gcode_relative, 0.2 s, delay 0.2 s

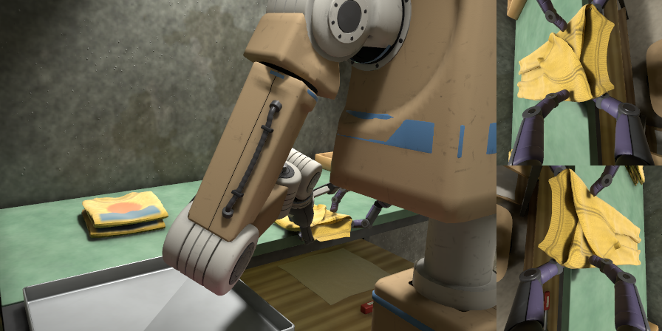R 338 -63 820, 56 45 -70, 78 0 63, 29, tips 0 -22 146, 0 23 147. L 336 63 820, 56 -45 -69, -78 0 -63, 29, tips 0 23 146, 0 -23 147. Base. Camera -389 614 1175, 84 -49 -24, -51 -86 1

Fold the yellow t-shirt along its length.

T1 G91 G1 X-2.0 Y0.0 Z1.6 A0.0 B0.0 C0.0 S13.9
T1 M100 (thumb) 0.0 3.1 0.0
T1 M100 (index) 0.0 -2.9 0.0
T2 G91 G1 X-2.1 Y0.2 Z1.6 A0.0 B0.0 C0.0 S14.3
T2 M100 (thumb) 0.0 -3.1 0.0
T2 M100 (index) 0.0 2.8 0.0
